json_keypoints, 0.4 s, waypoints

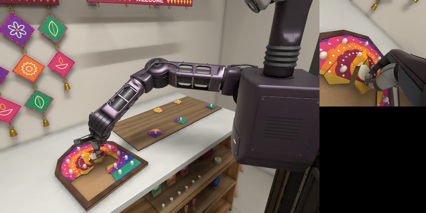R 589 -21 810, 2 -2 -100, 73 -69 3, 2, tips 13 29 105, 13 51 106, 6 36 60, -8 34 54, -18 33 48. Base. Camera 209 484 1255, 23 -89 -40, -97 -24 -3
{"arm": {"points": [586.9, -18.9, 930.4, 581.2, -13.8, 810.2, 597.5, -29.1, 810.8], "thumb": [13.1, 28.7, 104.9], "index": [12.9, 51.0, 105.7], "middle": [5.7, 36.4, 60.1], "ring": [-8.2, 33.6, 53.6], "little": [-17.7, 32.9, 48.0]}, "base": [0.0, 0.0, 0.000]}

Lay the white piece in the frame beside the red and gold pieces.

{"arm": {"points": [585.5, -17.7, 929.7, 581.4, -13.3, 809.4, 595.9, -27.3, 810.1], "thumb": [12.6, 30.2, 103.8], "index": [13.1, 49.0, 105.3], "middle": [5.6, 36.3, 59.9], "ring": [-8.2, 33.7, 54.2], "little": [-17.5, 32.9, 47.8]}}
